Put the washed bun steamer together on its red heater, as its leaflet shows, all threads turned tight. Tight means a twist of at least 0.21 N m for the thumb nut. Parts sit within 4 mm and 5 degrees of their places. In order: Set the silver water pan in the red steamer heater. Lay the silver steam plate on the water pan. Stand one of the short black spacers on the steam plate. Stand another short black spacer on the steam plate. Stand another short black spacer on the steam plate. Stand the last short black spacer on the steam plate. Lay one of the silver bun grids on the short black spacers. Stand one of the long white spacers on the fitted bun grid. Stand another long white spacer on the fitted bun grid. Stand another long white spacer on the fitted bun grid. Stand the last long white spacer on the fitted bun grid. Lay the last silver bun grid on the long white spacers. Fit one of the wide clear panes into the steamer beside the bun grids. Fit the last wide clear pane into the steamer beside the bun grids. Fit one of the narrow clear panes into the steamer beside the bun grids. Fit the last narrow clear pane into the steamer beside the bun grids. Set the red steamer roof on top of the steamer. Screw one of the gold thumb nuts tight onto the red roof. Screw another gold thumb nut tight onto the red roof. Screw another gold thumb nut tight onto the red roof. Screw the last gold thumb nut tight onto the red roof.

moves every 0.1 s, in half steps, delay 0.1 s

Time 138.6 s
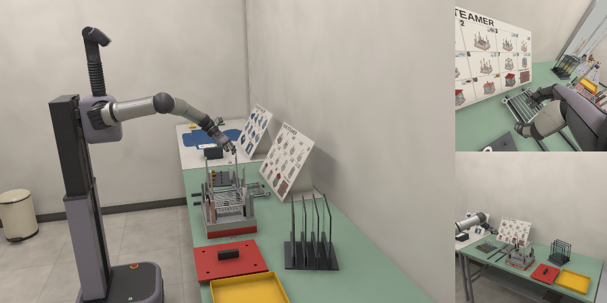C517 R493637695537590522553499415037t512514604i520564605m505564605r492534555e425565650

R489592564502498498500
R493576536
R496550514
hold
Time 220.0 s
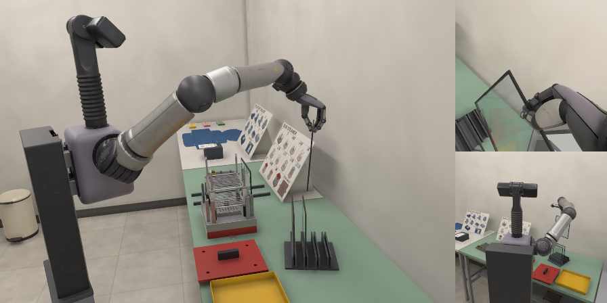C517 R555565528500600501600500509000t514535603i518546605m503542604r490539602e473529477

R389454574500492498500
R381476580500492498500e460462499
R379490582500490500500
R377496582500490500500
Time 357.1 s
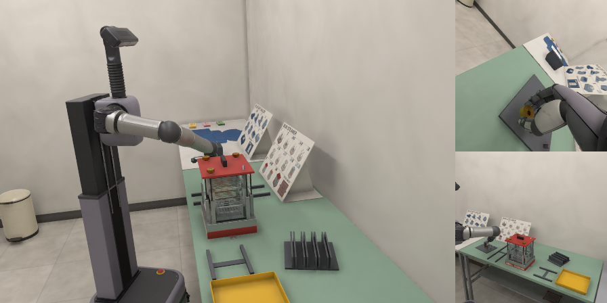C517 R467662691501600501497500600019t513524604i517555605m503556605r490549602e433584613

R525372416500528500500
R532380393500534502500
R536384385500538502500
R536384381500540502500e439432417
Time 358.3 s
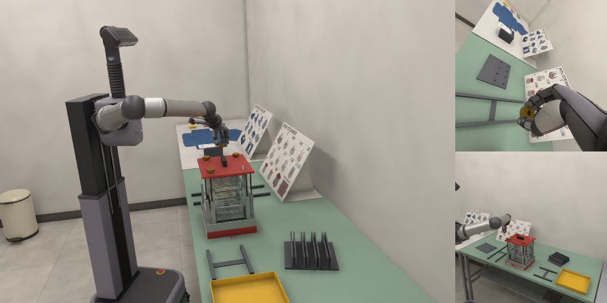C517 R485609636501600501555499583019t513524604i517555605m503556605r490549602e408555582

R550454349500548500500e472500478
R549472345498550500500e482506484
R551484343498550500500
R551492343498550500500m501488495
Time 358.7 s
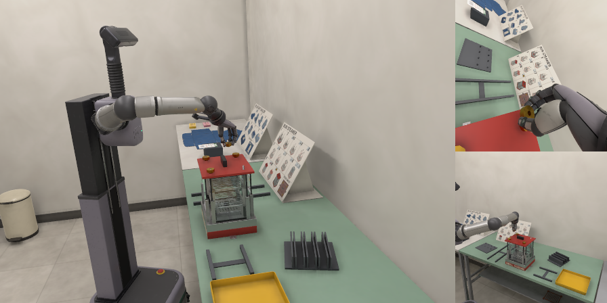C517 R493603611500600501576499565019t511524604i517555605m503557606r490549602e404555579

R551494343500550500500
R551496343500548500500
R548500351498546500500
R536512383498536500500
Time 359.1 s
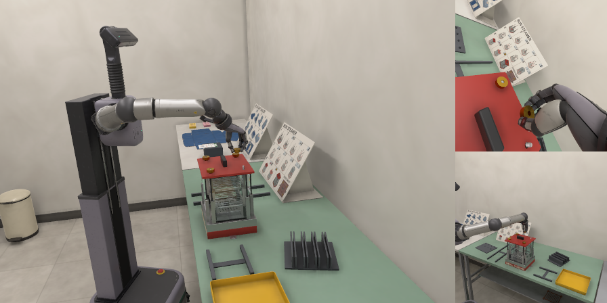C517 R501603586500600501590499543019t511524604i517555605m503557606r490549602e408558581

R525524424498526500500
R513522460
R506514484
hold
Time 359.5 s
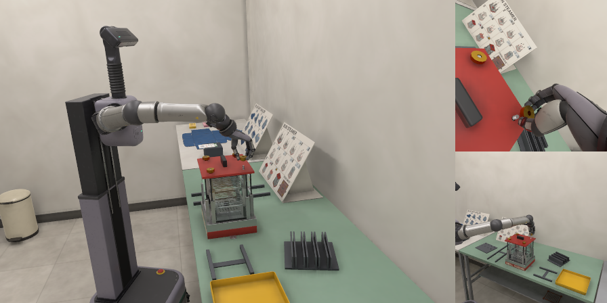C517 R505606576500600501594500533019t511524604i517555605m503557606r490549602e411560583

hold
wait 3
R498496504
R498496506
hold
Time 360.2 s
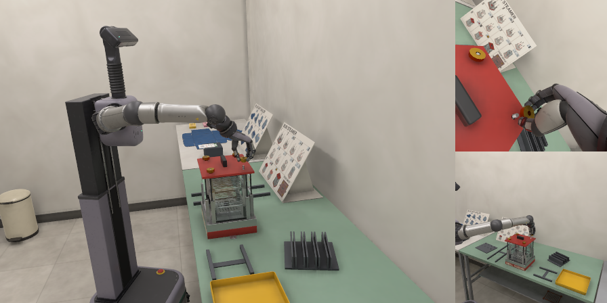C517 R505606576500600501595500533019t511524604i517555605m503557606r490549602e412561583

hold
Rt503524491
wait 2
R496508504496500496500
R494518506494500494500
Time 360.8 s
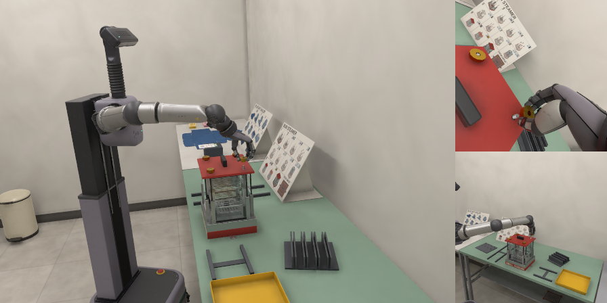C517 R505606576500600501595500533019t511524604i517555605m503556605r490549602e411561583

R494522506
R496522504
R498520504
R498518504500500498500
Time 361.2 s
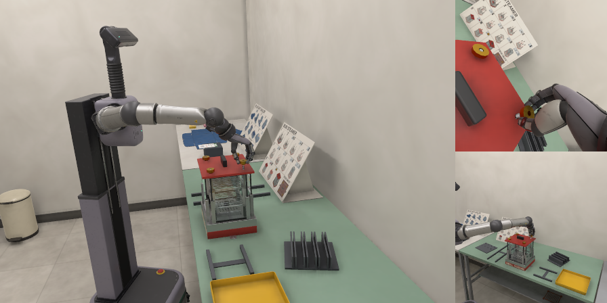C517 R504610576503600498594498533019t511524604i517555605m503556605r490549602e410561581

R498512504
hold
R498500502
hold
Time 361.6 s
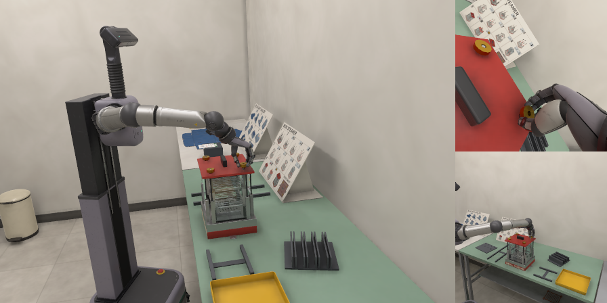C517 R504612576503600498594497533019t511524604i517555605m503556605r490549602e409562581

hold
R498502502
R498506502502506502500
R500506502502536502500e490488496
R502504504502570502500
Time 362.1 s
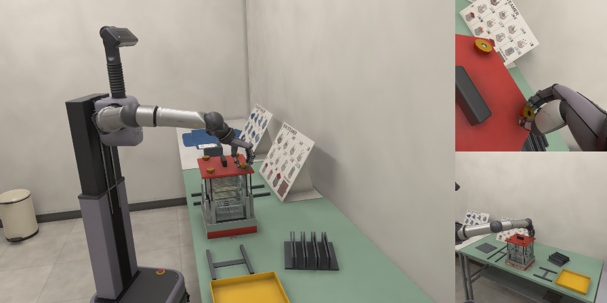C517 R504613577503600499595498531019t511524604i517555605m503556605r490549602e409562581

R502502504500596500500
R502502504500608500500
R502502502500604498500e531410573
R500500500500574498500
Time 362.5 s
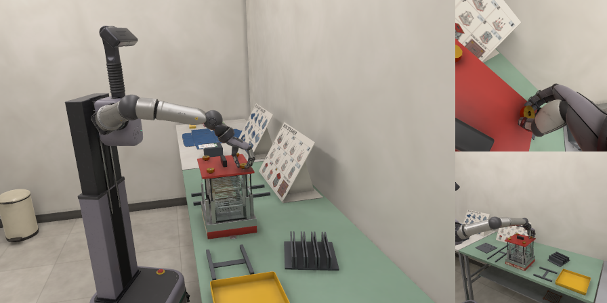C517 R505613577501600498598499482019t510524604i517554605m503556605r490549602e410550586

R498500498500542498500t506525491m501487495
hold
hold
hold
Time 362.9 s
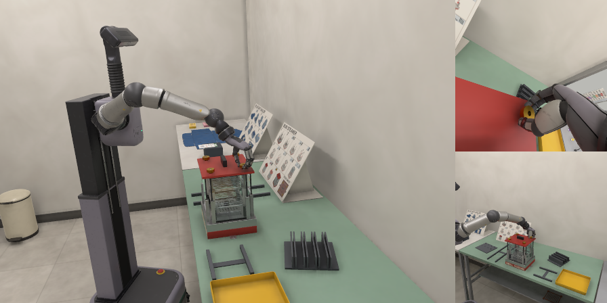C517 R505613577502600498591498458019t512523604i517554605m503556605r490549602e412545591

hold
Rt502517495i500490497m501492497
R494500496t500504499i500497499m500498499
R484502470502500502500t500499500i500501500m500501500r500501500
R479502450504498502500t500498500i499502500m500502500r500503500
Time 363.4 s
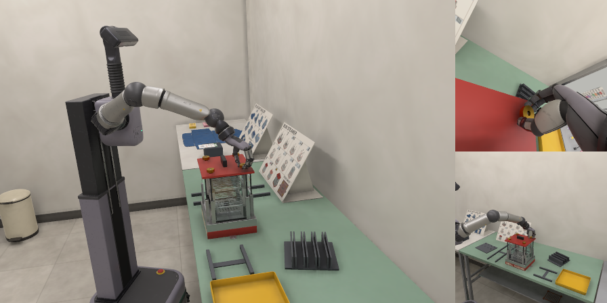C517 R505613576502600498591498458021t512522604i518556605m503556605r490549602e412545590

R508502470t499497500i499503500m500504500r500504500
R542500513502498502500m500503500r500504500
R551496577i500501500r500508500
R530498612500498502500
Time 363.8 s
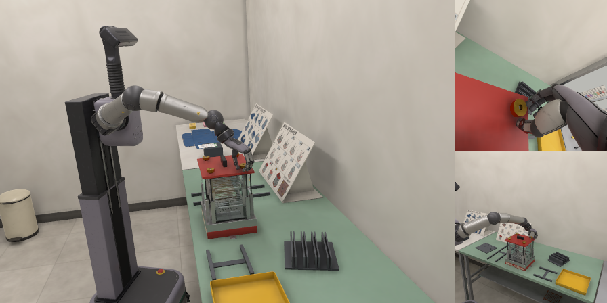C517 R507614572500600500591500459029t509517604i517559605m503560605r490553602e415549591

R481496576500496498500t508505500
R440498503t507507500
R435498423500498500500t502502500i501500500e441494443
R462498389502498500500
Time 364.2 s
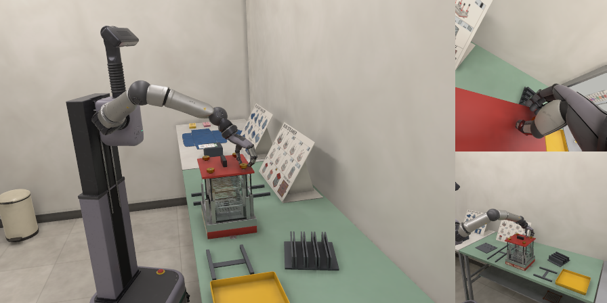C517 R505613582501600499592499461028t513519604i517559605m503560605r490565603e411543591

R511502430502498502500m500495499r499493499
R550500501r500498500
R557498581
R532498617498498500500r500501500
